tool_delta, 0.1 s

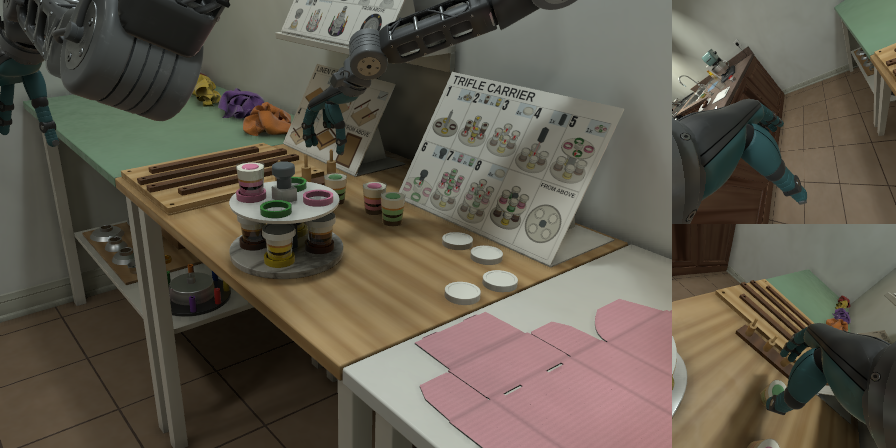R -25 407 1349, 0 100 0, -71 0 71, 68, tips 15 5 124, 24 89 126, 6 89 125, -10 40 66. L -462 269 960, 0 100 0, 87 0 -50, 96, tips 15 12 123, 21 -106 124, 4 -106 125, -13 -107 122. Base. Camera 551, 0 40 92, 100 1 0

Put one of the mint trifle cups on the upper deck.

R473507536500500500501t500499500i500501500m500500500r500500499 L500500500 B500500500
